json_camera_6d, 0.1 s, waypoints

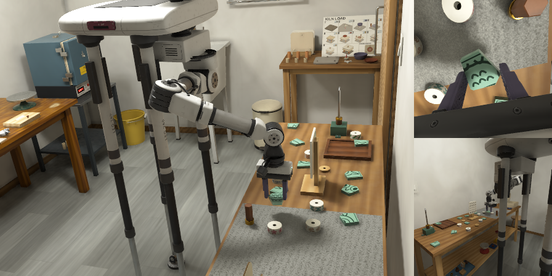R 231 192 1508, 10 91 40, -93 -5 36, 52. Base. Camera 877, -10 -91 -40
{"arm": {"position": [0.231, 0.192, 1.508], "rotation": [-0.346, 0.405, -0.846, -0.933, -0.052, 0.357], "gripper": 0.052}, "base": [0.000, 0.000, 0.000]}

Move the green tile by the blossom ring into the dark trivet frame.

{"arm": {"position": [0.228, 0.118, 1.529], "rotation": [0.155, 0.379, -0.912, -0.983, 0.153, -0.104], "gripper": 0.042}, "base": [0.000, 0.000, 0.000]}
